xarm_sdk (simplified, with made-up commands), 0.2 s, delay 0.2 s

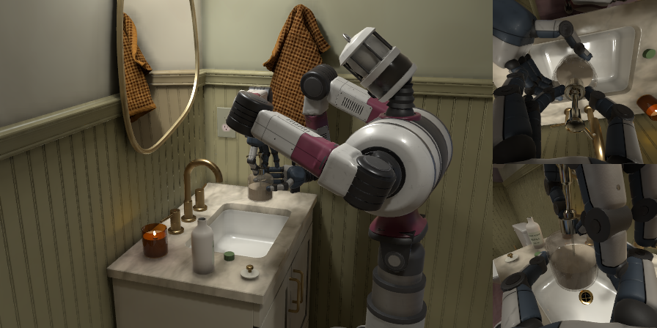R 511 -99 291, 57 82 -7, 82 -57 0, 74, tips 0 -48 145, 23 43 146, 0 44 146, -23 44 146. L 522 -86 345, 0 0 -100, 4 100 0, 24, tips 0 22 144, 23 -78 145, 0 -21 146, -23 -78 145. Camera -231 1289 851, 48 -82 -30, -86 -50 0
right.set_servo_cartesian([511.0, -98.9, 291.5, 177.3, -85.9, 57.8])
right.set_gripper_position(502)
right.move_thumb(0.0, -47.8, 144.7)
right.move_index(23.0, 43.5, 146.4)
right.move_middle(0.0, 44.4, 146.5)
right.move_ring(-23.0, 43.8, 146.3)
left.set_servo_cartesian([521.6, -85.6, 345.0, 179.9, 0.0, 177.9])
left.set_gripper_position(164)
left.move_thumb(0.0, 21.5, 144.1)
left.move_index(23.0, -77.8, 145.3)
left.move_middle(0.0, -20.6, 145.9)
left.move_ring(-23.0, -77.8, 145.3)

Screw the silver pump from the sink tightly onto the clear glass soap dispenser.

right.set_servo_cartesian([511.2, -99.0, 293.0, 176.2, -86.0, 58.9])
right.set_gripper_position(402)
right.move_thumb(0.0, -11.8, 137.6)
right.move_index(23.0, 21.8, 143.5)
right.move_middle(0.0, 22.6, 143.5)
right.move_ring(-23.0, 23.1, 143.4)
left.set_servo_cartesian([520.1, -87.9, 342.6, 179.9, -0.4, 128.6])
left.set_gripper_position(65)
left.move_thumb(0.0, 8.1, 139.2)
left.move_index(23.0, -77.7, 145.4)
left.move_middle(0.0, 1.4, 138.0)
left.move_ring(-23.0, -77.7, 145.4)
